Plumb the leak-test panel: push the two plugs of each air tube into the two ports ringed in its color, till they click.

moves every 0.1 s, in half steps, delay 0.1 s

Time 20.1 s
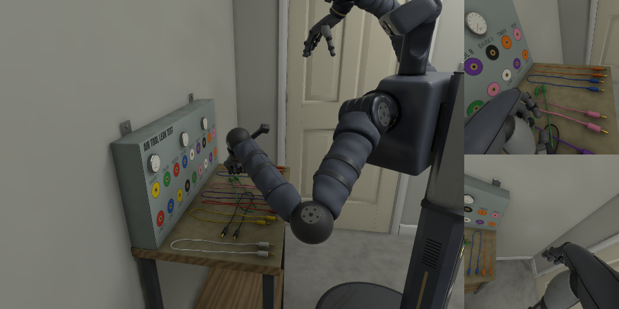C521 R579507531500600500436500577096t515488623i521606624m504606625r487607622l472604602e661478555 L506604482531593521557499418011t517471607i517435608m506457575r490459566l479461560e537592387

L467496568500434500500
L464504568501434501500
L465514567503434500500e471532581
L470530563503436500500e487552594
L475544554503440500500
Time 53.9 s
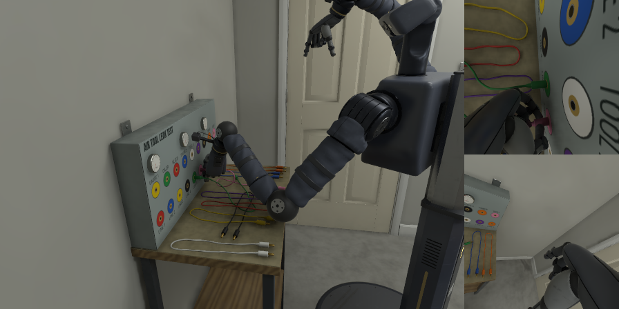C521 R579507531500600500436500577072t515488623i515605624m506544574r490540567l479539560e661479555 L466608505455546577500414551000t515462605i518440609m506455563r490457556l478458551e531608431

Lt502510502i499494499m500501510r500501505l501502507
Lt502511503i498493499m500500506r500501505
Lt500507502i498495499m500500502r500500504
Lt500501500i499498499m500500502r500500505l500500501
Li500501500r500500505l500500501
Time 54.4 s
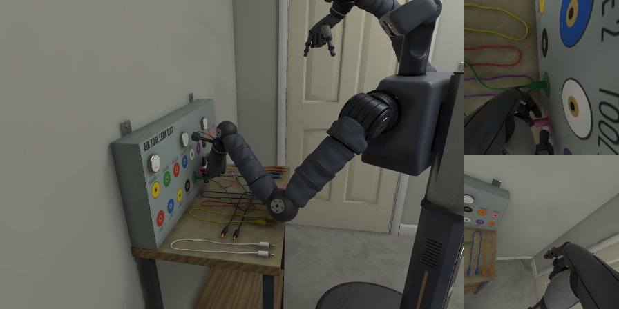C521 R580507530500600500436500577072t515488623i515605624m506544574r490540567l479539560e661479555 L466608505455546577500414551014t518473607i517433607m507456573r490460564l479461559e531608431

L493502502m499500502r500500504
L484502502m499500502
L490496493499504499500
L503488483497510500500
L518480467492526500500
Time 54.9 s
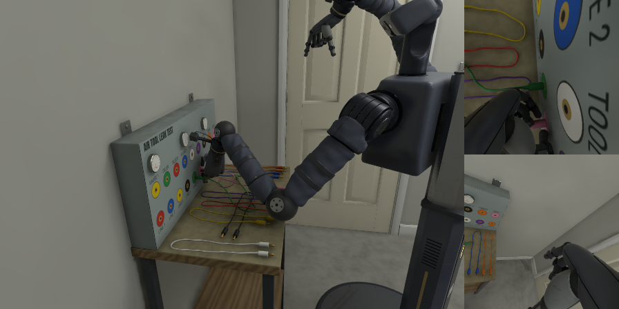C521 R580507531500600500436500577072t515488623i515605624m506544574r490540567l479539560e661479555 L465608504457547578501414552011t518472606i517434608m506457575r490460569l478461560e530607430

L535468453486544500500m501500500r500500498
L542460451483556503500
R503498494 L538460459480562506500i500499500r500500498e467446431
L531466471479566507500e455420417
L527470484480566509500r500500499e455406423
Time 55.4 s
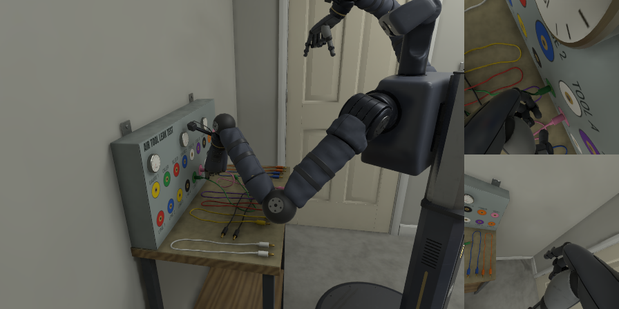C521 R580507531500600500436500577072t515488623i515605624m506544574r490540567l479539560e661479555 L475600495493557582529423557011t517471606i518435608m507457575r490460567l478461560e523596414

L527474495482566510500e461404437
L527476498483566512500e470422459
L527476495487566513500e483450480
L527474495489566514500
L525476497489564517500
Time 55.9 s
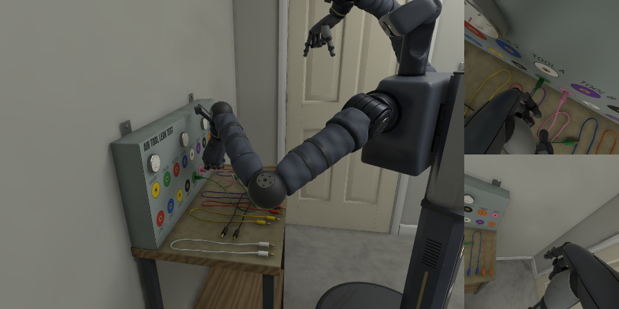C521 R579507531500600500436500577072t515488623i515605624m506544574r490540567l479539560e661478555 L484594492532570564567436537011t517472606i518435608m507457575r490460566l478461560e516578404

L525478497490564519500
L524478495493564518500
L524476495496564518500
L525476497500564520500
L524478498502564521500
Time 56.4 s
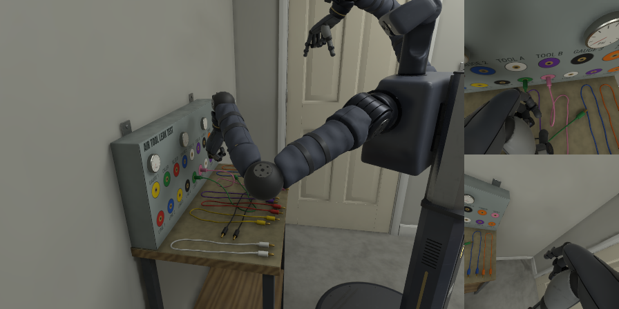C521 R579507531500600500436500577072t515488623i515605624m506544574r490540567l479539560e661478555 L492588490548581533587451493011t517472606i518435608m507457575r490460566l478461560e514573403

L524478498503564520500
L523478497504562518500
L520482497506552514500
L517486497506540511500
L510492498504524507500
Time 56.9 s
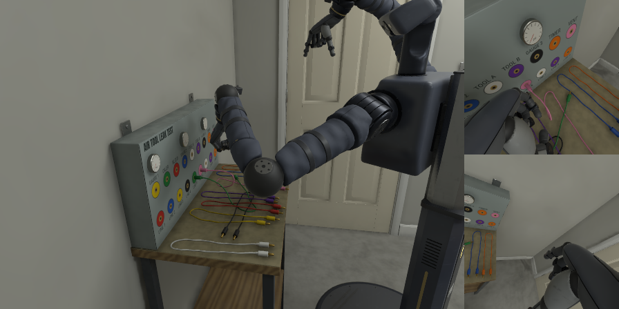C521 R579507531500600500436500577072t515488623i515605624m506544574r490540567l479539560e661479555 L497583488546588510577467445011t517472606i518435608m507457575r490460566l478461560e515571401

L503496500501510501500
L500500500500502500500
hold
L500500500
hold
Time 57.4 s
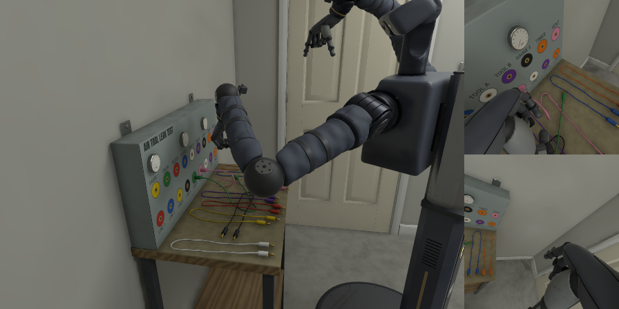C521 R579507530500600500436500577072t515488623i515605624m506544574r490540567l479539560e661479555 L498582488544589508573469439011t517472606i518435608m507457575r490460566l478461560e515571401

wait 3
R499504496494500500500
R496510487486498503500
R493514476477496506500
R491516469468496507500
R490518459456496508500
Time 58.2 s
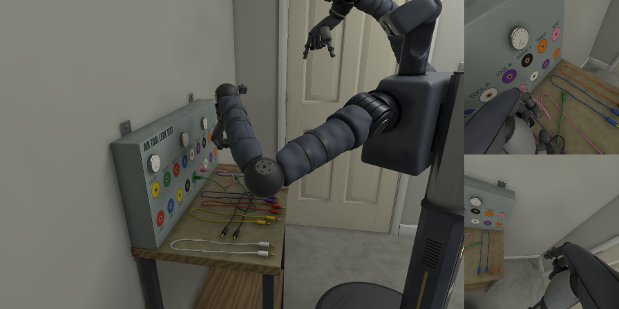C521 R578509526497599487434508575072t515488623i515605624m506544574r490540567l479539560e660481559 L498582488544589508573469439011t517472606i518435608m507457575r490460566l478461560e515571401

R491516449446496509500
R494508441438498509500
R498498436427502507500e502544544
R503484433418504504500
R508466438408506500500
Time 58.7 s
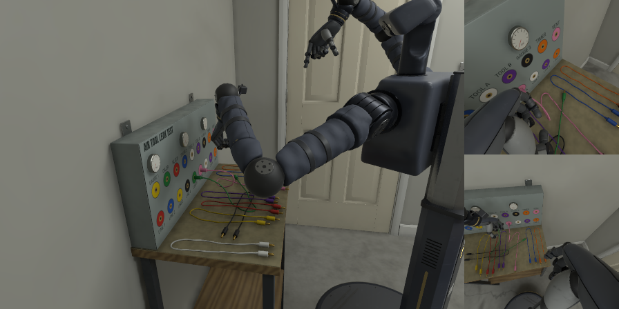C521 R576510509491575435432543559072t515488623i515605624m506544574r490540567l479539560e660493571 L498582488544589508573469439011t517472606i518435608m507457575r490460566l478461560e515571401

R512446448400510494500
R515426464391514489500
R518410487385514480500
R520400517379514472500
R518396551374514463500
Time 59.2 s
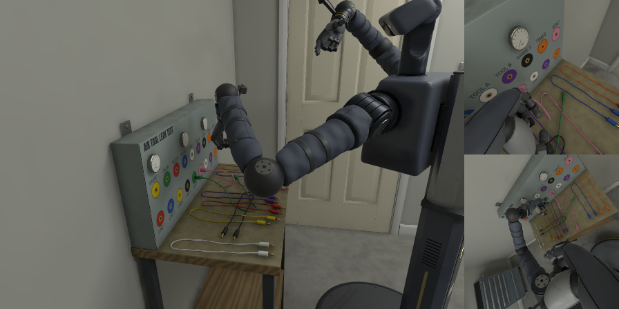C521 R579488498483489402444583500072t515488623i515605624m506544574r490540567l479539560e663513584 L498582488544589508573469439011t517472606i518435608m507457575r490460566l478461560e515571401

R514402586369512456500
R510418619368508452500
R505442647365504447500
R499474667365500444500
R495510677363496442500
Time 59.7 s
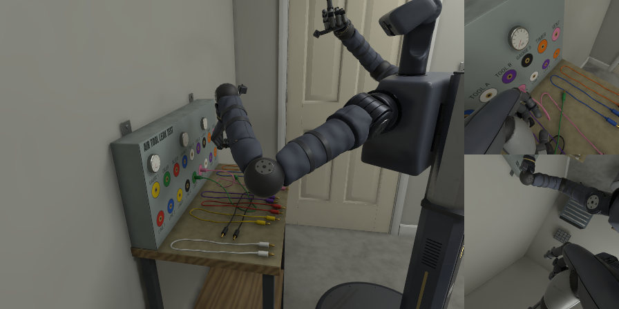C521 R580464530449418474474544414072t515488623i515605624m506544574r490540567l479539560e674538591 L498582488544589508573469439011t517472606i518435608m507457575r490460566l478461560e515571401

R495546677363494442500
R496582670365494444500
R501614651368494447500
R509640629369494448500e565568479
R518656607375498451500e568550474
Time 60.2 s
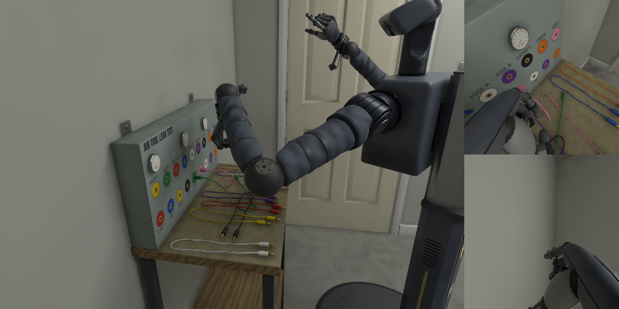C521 R578486578415477547475440425072t515488623i515605624m506544574r490540567l479539560e690560588 L498582488544589508573469439011t517472606i518435608m507457575r490460566l478461560e515571401

R529660587385508452500e566540472
R542656574398516456500e562528471
R555648562410524457500e560516472
R564636549422526457500e553506474
R571624536432528458500e549500475
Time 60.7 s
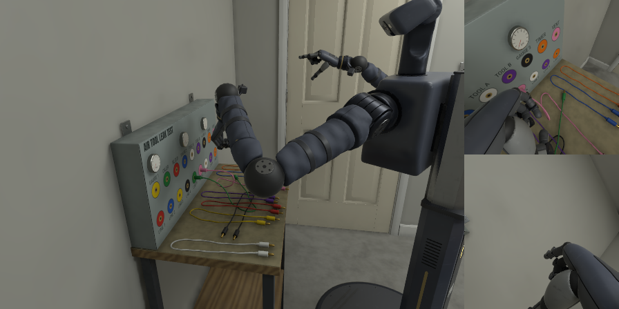C521 R590532599429559538439421508072t515488623i515605624m506544574r490540567l479539560e707567580 L498582488544589508573469439011t517472606i518435608m507457575r490460566l478461560e514571401

R574612525440530461500e545494477
R575600512447528462500e541492478
R574588502453526465500e534490480
R571574493459524468500e528488483
R565562488464522471500e525486486
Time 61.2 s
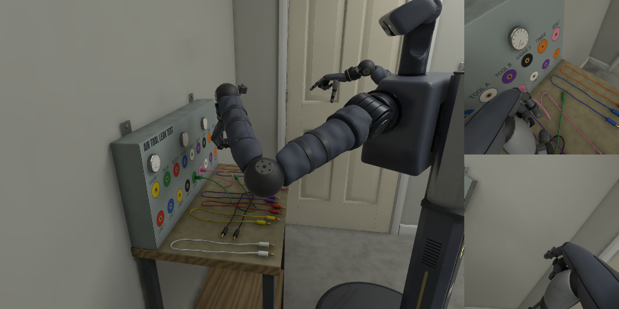C521 R611561602462592511427463558072t515488623i515605624m506544574r490540567l479539560e719564574 L498582488544589508573469439011t517472606i518435608m507457575r490460566l478461560e515571401

R558550487470520474500e520488488
R552540487476516476500e511490491
R542530488480514480500e513490493
R532522490484510485500e507492496
R523514491489506489500e506496497
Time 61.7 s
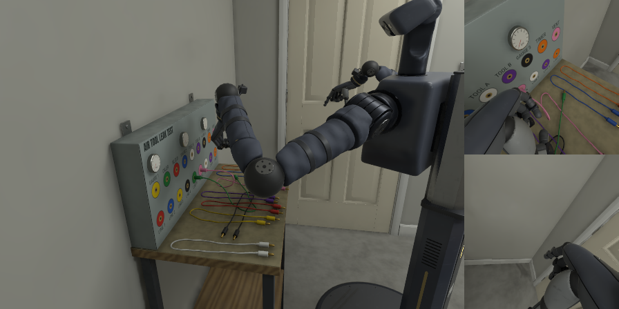C521 R626573598483598492434494575072t515488623i515605624m506544574r490540567l479539560e723561571 L498582488544589508573469439011t517472606i518435608m507457575r490460566l478461560e515571401

R514508494493504493500e500498500
hold
R501500501
hold
hold
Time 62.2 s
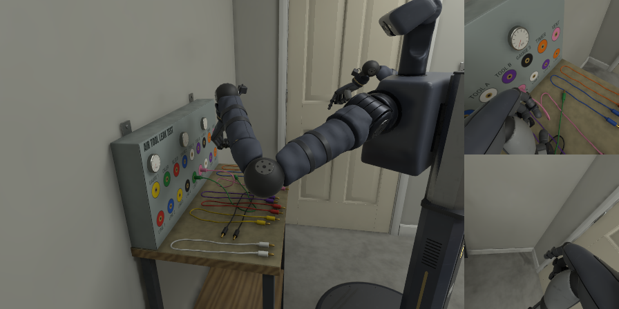C521 R629575597487598488436500576072t515488623i515605624m506544574r490540567l479539560e724561571 L498582488544589508573469439011t517472606i518435608m507457575r490460566l478461560e515571401

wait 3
B500500502
B500500510
B500500522
R499500499 B500500535
R497500497 L499500496 B500500547
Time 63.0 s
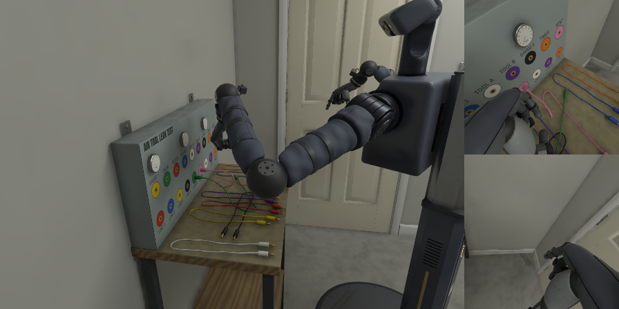C521 R623575596487598488432500574072t515488623i515605624m506544574r490540567l479539560e717561576 L497582482544589510576469443011t517472606i518435608m507457575r490460566l478461560e518571394

B500500557
R499498499 B500500564
R499498499 B500500569
B500500573
L500500497 B500500576
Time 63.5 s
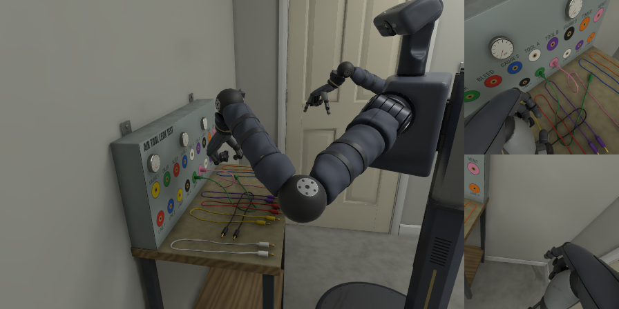C521 R591574588490598485417500556072t515488623i515605624m506544574r490540567l479539560e685561591 L496582448541589520587469462011t517472606i518435608m507457575r490460566l478461560e538571366

R499500499 B500500575
B500500572
B500500566
B500500559
R503500503 L500500503 B500500549
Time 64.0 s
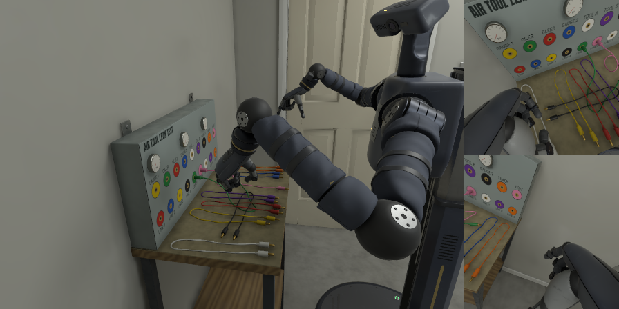C521 R558574570495598483405500531072t515488623i515605624m506544574r490540567l479539560e649562599 L504582409534589530594469486011t517472606i518435608m507457575r490460566l478461560e566570343

B500500539
B500500527
R501500501 L500498503 B500500514
R503500503 L499498504
hold
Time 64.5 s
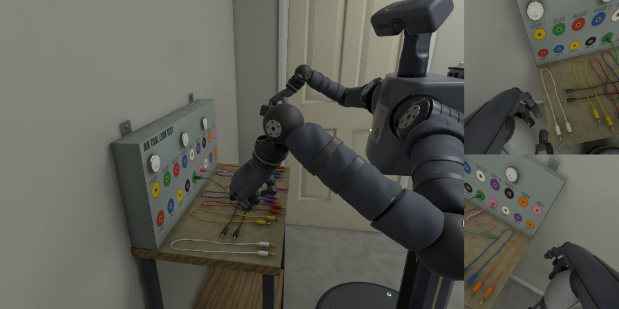C521 R547574561497598483402500521072t515488623i515605624m506544574r490540567l479539560e637561599 L510582395530589534595469497011t517472606i518435608m507457575r490460566l478461560e576571337

hold
hold
hold
hold
hold
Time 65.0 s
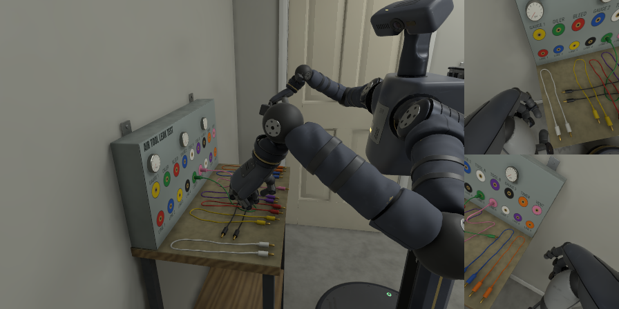C521 R547574561497598483402500521072t515488623i515605624m506544574r490540567l479539560e638561599 L510582395530589533595469497011t517472606i518435608m507457575r490460566l478461560e576571337

R494508480497490500500t500505502i500489502
R487516456496478501500t500512501i500483498
R478526428494466500500t500511501i500484497
R470534404492454500500t500511499i500488488
R466536394489450500500t500509495i501488485
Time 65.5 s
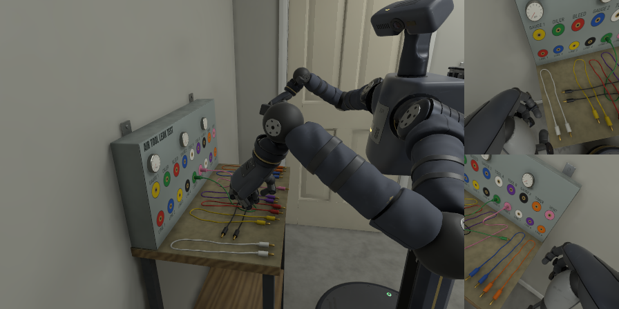C521 R544579549500598479400500501052t515499624i515587622m506544574r490540567l479539560e626571596 L510582396530589533595469497011t517472606i518435608m507457575r490460566l478461560e576571337

R468538393490448499500t500512488i501489488
R469538391490448499500t500512484i501490494
R467538390490450499500t501510487i501491498
R467538390490450496500t501511492i501494499
R466538392491450494500t501510497i501495499
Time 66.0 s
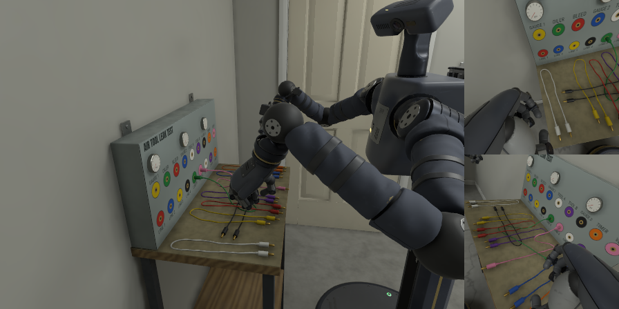C521 R535589519514595473411500454026t516516608i517570608m506544574r490540567l479539560e602585583 L510582395530589533595469497011t517472606i518435608m507457575r490460566l478461560e576571337

R466538392493452496500t501509499i500498500
R469538391493452496500t500504499i501493498m500500499r500501498l500500499
R469542394493452493500t500497500i500498500m500499500r500500499l500501500
R469548397493454493500t500501500m499500500
R472560406494456494500m500500501l500500501
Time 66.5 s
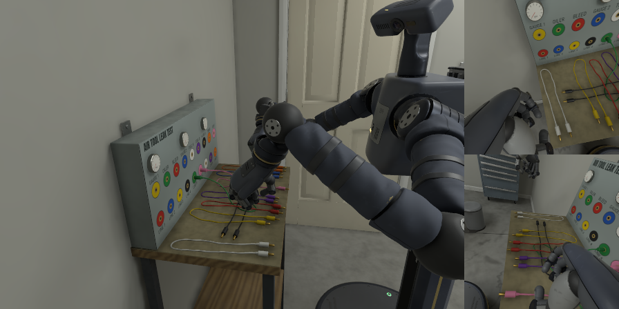C521 R527600490532592478442501418015t517524606i518565607m506543574r490540566l479539559e580591561 L510582395530589533595469497011t517472606i518435608m507457575r490460566l478461560e576571337

R478568422496458496500t501504500
R487562453497470497500t500506498i501493498m500500499r500500499l500500499
R494548480497482497500t501515494i503485493m500500497r500500497l501500497
R499528496t500503499i500497499m500500499r500501500l501500500
Rt500496502i499506503m500500501r500500501
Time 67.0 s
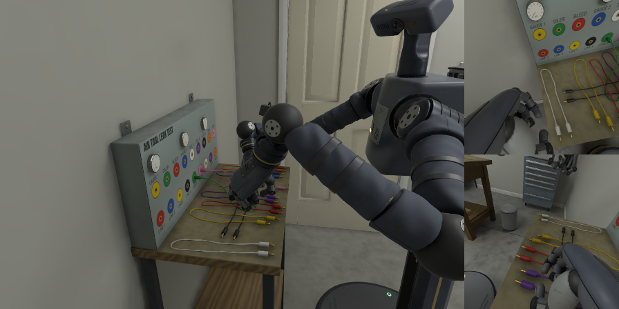C521 R523616475542589486468500405000t517535603i519556604m506543572r490540564l479539558e573593547 L510582395530589533595469497011t517472606i518435608m507457575r490460566l478461560e576571337

hold
Ri499506502r500500501
R500500500501500501500
R500508500503500506500
R503516500504500513500
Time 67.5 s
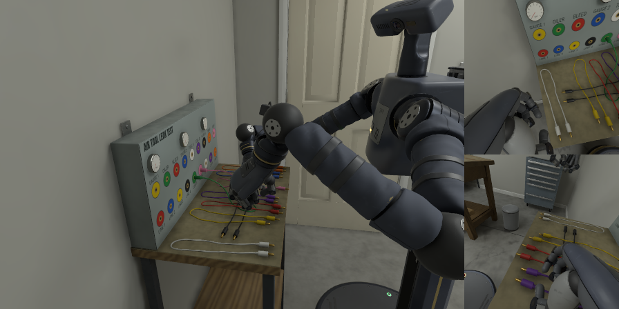C521 R523616475541590486468500405011t517528606i518566608m506543574r490540566l479539560e573593547 L510582395530589533595469497011t517472606i518435608m507457575r490460566l478461560e576571337

R504528501506500517500
R503538500507502518500
R501536499506502514500
R500526500503500508500
R500518503
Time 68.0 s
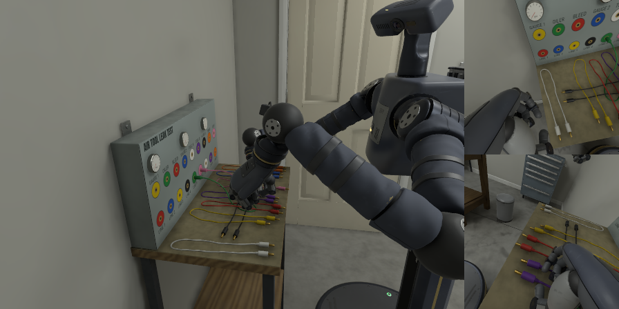C521 R523625476528595491467501405011t517528606i518566608m506543574r490540566l479539560e577597549 L510582395530589533595469497011t517472606i518435608m507457575r490460566l478461560e576571337

R503514500
R508508497
R516502496
R518500496
R517502494500500497500
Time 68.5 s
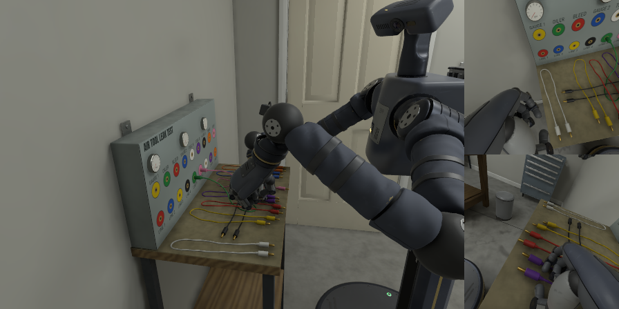C521 R525627475527596491468500405011t517528606i518565607m506543574r490540566l479539560e579598550 L510582395530589533595469497011t517472606i518435608m507457575r490460566l478461560e576571337

R510506496496500484500
R503508497491500475500
R500506500493500482500
hold
hold
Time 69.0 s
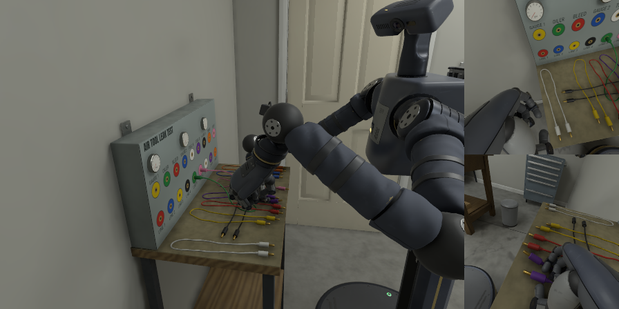C521 R527628474539591486467500405011t517528606i518565607m506543574r490540566l479539560e578599547 L510582395530589533595469497011t517472606i518435608m507457575r490460566l478461560e576571337

Ri500500501
hold
hold
hold
Ri499500501
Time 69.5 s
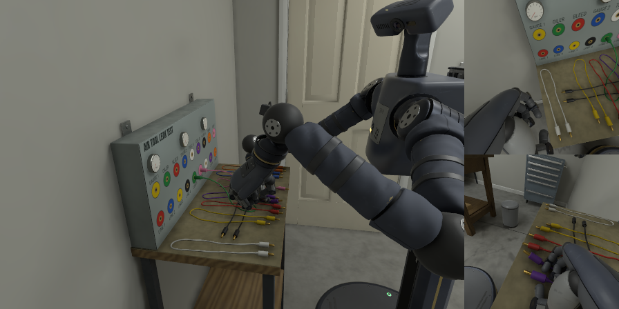C521 R527628474539591486467500405011t517528606i518565608m506543574r490540566l479539560e578599547 L510582395530589533595469497011t517472606i518435608m507457575r490460566l478461560e576571337

hold
R500502500
hold
hold
hold
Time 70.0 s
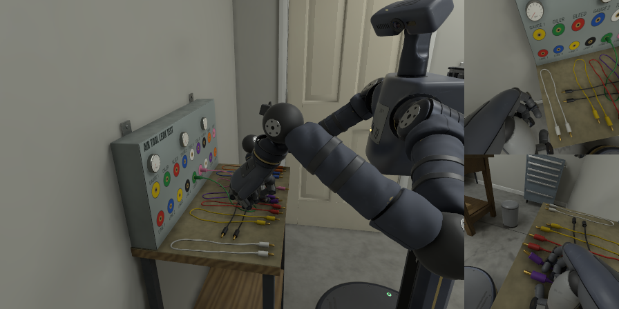C521 R528628474539591486468500405011t517528606i517565608m506543574r490540566l479539560e578599547 L510582395530589533595469497011t517472606i518435608m507457575r490460566l478461560e576571337

Rt500505500i501494500
hold
hold
Rt500502500i500494499
Ri500494500
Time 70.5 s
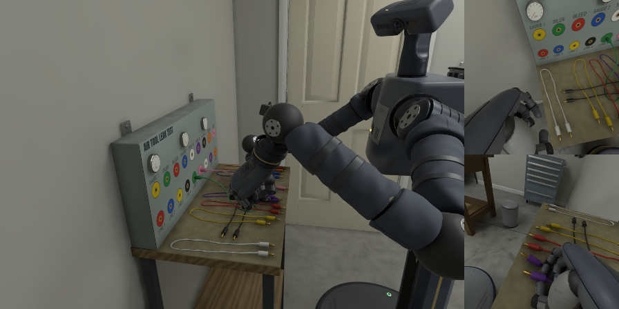C521 R527628474539591486468500405004t517533606i518560608m506543574r490540566l479539560e578599547 L510582395530589533595469497011t517472606i518435608m507457575r490460566l478461560e576571337

Rt500497500i500499500
Rt501509495i502490494m500500499r500500499l500500499
Rt502520489i504481487m500500497r500500497l500500497
Rt504526484i506476482
Ri505478484m500500497r500500497
